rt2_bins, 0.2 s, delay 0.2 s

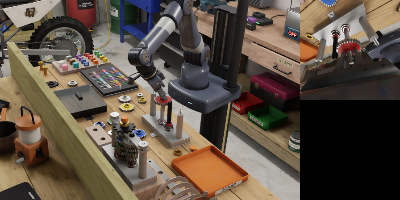R 452 172 169, -47 18 -87, -35 -94 0, 27. Base. Camera 1472 1212 959, -59 -65 -49, -75 66 3

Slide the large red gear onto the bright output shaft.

0 127 127 99 128 129 128 254 128 128 128
